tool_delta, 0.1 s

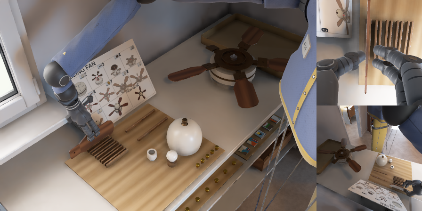R -318 1088 1065, 16 98 14, 71 -2 -70, 14, tips 0 -19 176, 15 18 178, -15 17 178. Base. Camera 1996, -2 66 75, 100 3 0

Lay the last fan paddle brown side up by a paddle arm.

R501500508500500500501t500499500i500500500m500499500
